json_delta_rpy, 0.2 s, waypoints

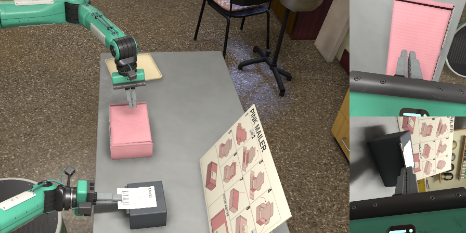R 536 -400 882, 98 -5 -18, 18 -1 98, 0. L 625 -47 949, 9 -26 -96, -99 6 -11, 4. Base. Camera 512 -1129 1847, 18 73 -66, 98 -20 5

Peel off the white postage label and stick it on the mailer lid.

{"right": {"position": {"x": -2.7, "y": 0.0, "z": 8.1}, "rotation": {"roll": -0.1, "pitch": 0.0, "yaw": 0.0}}, "left": {"position": {"x": 13.1, "y": -3.0, "z": 6.7}, "rotation": {"roll": -2.2, "pitch": 2.0, "yaw": -0.6}, "grip": 0.00}, "base": {"forward": 0.0, "left": 0.1, "turn_left": 0.0}}
